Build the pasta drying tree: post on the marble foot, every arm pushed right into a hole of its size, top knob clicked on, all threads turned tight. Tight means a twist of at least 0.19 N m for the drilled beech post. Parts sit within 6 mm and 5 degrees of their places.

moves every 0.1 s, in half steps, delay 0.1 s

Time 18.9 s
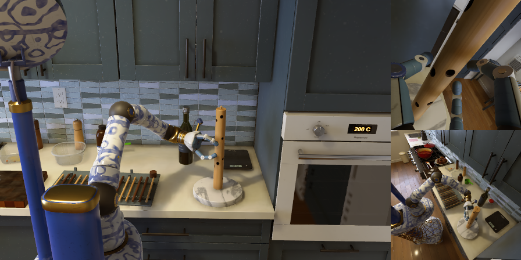C522 R524665606586506450450495413065t500450646i529519646m469519645e431617580

R488496508t500505500
R474492515t500505500
R457490525t500505500m499500500
R448492530t500505500i501500500m499500500
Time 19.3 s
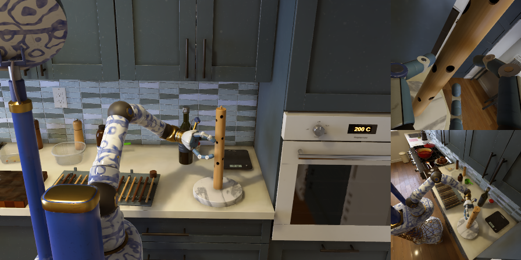C522 R518664609587506450450495413068t500456647i535521647m466521647e429617580

R463496521
hold
hold
hold
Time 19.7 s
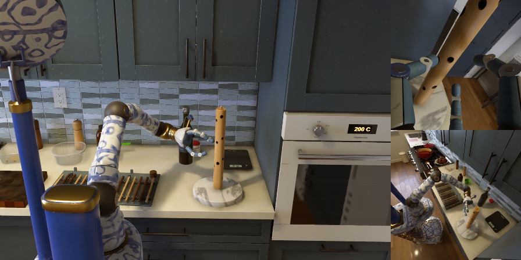C522 R514663612587506450450495413066t500459646i535521647m465521647e427617580

R473512501513506515500t500503500i497498500m502498500
R443524501527514527500t500508500i493495500m507495500
R417528496542524538500t500512500i489494500m510494500
R401534496553530545500t500512500i489494500m511494500
